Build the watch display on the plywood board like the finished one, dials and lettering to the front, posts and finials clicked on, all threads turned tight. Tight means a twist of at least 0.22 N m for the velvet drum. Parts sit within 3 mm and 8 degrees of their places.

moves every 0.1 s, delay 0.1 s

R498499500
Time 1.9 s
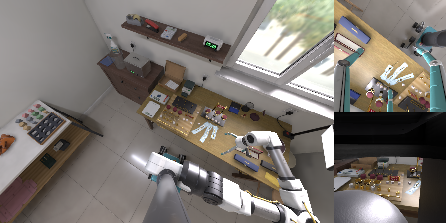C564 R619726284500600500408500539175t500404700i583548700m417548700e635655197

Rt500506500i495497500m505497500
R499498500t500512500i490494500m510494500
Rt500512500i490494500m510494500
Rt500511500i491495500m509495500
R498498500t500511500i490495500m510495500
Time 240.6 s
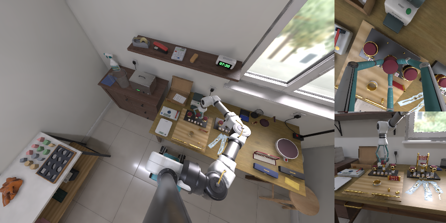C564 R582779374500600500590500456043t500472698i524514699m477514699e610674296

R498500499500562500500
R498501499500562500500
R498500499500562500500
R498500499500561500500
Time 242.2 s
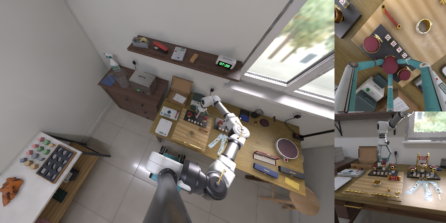C564 R582779375500600500402500519043t500472698i524514699m477514699e610677295

R499500499500562499500
R499500499500554499500
R499500500500535500500
R499500500500517500500
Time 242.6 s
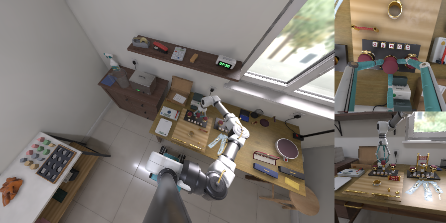C564 R582779374500600500438500578043t500472698i524514699m476514699e610678295

hold
hold
hold
Rt500511497i484491495m515491495
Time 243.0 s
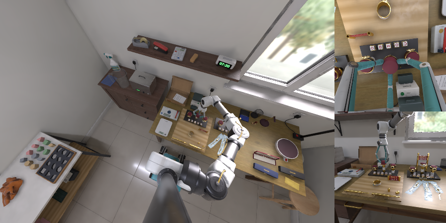C564 R582779375500600500450500587043t500472698i525514699m477514699e610678295

Rt500505499i493496498m506496498
R499500499500498500500t500499500i500501500m499500500
R499500499500493500500t500499500i501501500m499501500
R499500499500474500500t500498500i501501500m499501500
R498500500500453500500t500498500i502501500m498501500
R498499500500437500500t500498500m498501500
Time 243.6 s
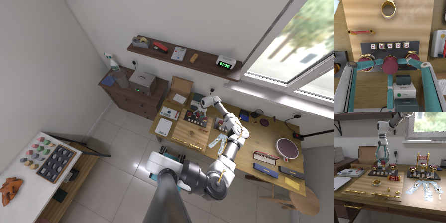C564 R582780374500600500437500577048t500469698i527516699m474515699e610678295

R498498500500431500500
R498498499500430500500i501500500m498502500
R498499499500430500500t500499500i501500500
R498499499500429500500t500499501m498501500
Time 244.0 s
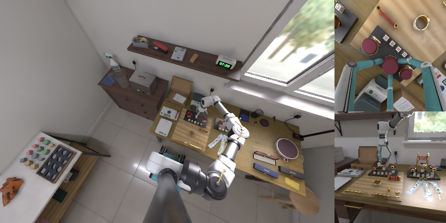C564 R581780374500600500400500509052t500468698i528516699m472516699e610678295

R498499499500429500500t500499501i501501500
R498498499501429500500t500499501
R498498499501430500500
R499498499500430500500
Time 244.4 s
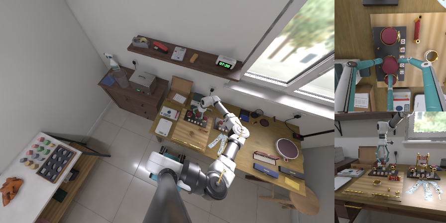C564 R581780374500600500426500433054t500466700i529517699m471517699e610677295

R499499499500429500500
R499499499500429500500
R499499498500429500500e500496502
R499499498500430500500
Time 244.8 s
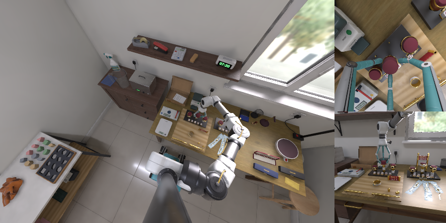C564 R581780374500600500499500400055t500466700i529517699m471517699e610677295

R499499499500429500500
R499498499500429500500
R499498500500429500500
R500498499501430500500
